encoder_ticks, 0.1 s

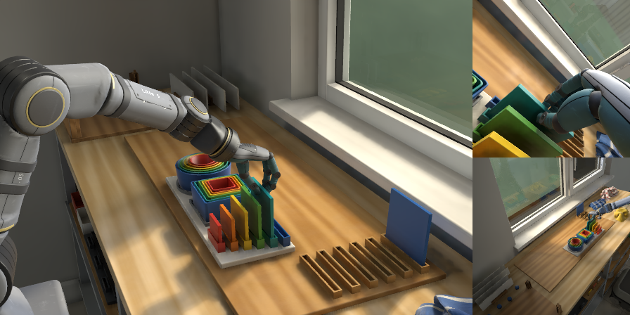R joints 9 19 34 104 -65 30 74, 564 144 125, 18 -1 -98, 98 -7 18, 2, tips 13 32 104, 18 46 105, 4 47 105. Torso joints 451. Base. Camera 138 -840 651, 33 86 -39, 93 -37 -4
2146,2259,2436,3228,1304,2394,2892,2,13,32,104,18,46,105,4,47,105,451,0,0,2048

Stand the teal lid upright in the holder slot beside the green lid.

2141,2262,2434,3225,1300,2400,2900,1,13,31,105,18,46,105,4,47,105,451,0,0,2048
